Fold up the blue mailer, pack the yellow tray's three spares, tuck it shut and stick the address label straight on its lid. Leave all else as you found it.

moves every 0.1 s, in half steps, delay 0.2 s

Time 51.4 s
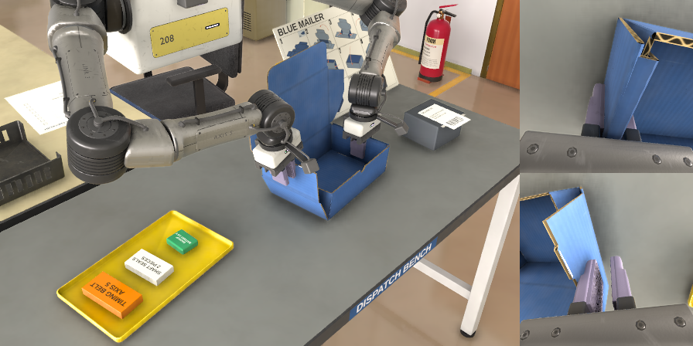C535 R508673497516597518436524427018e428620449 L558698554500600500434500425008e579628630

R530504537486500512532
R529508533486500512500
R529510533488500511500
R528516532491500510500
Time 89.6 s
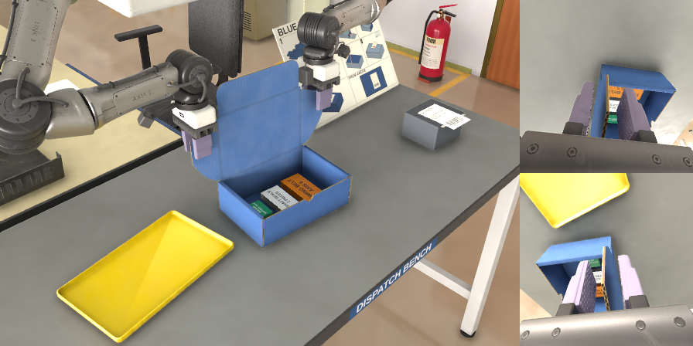C535 R462659502503600496442505581030e394610456 L529659551503600496558495419030e572613622

hold
hold
hold
hold
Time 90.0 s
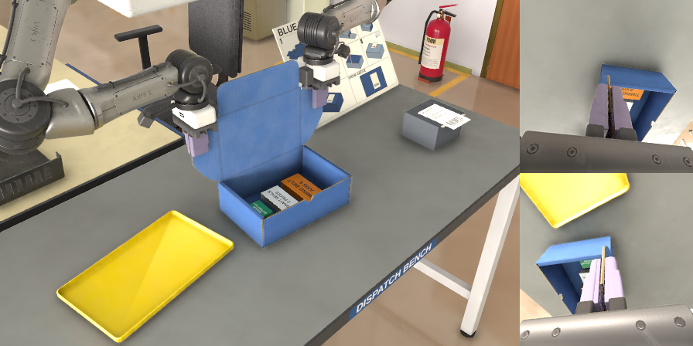C535 R461659502503600496442505581003e394610456 L529659551503600496558495419003e572613622

hold
R509498492500472500500 L506498489501528498500
R518498483497446501500 L512498476501554498500
R524498478497434501500 L514498469503566497500
R527498481499432502500 L510498470503568499500
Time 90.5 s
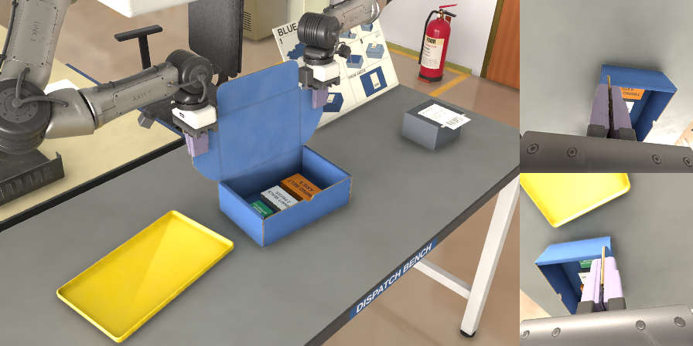C535 R462659502503600496441505580002e394609455 L529659551503600496557495418002e572612621

R528498484499432504500 L504500468504568499500
R531500487501432503500 L504500468504568499500
R533500490503432503500 L500500466506568502500
R534500492503432503500 L498500466506566502500
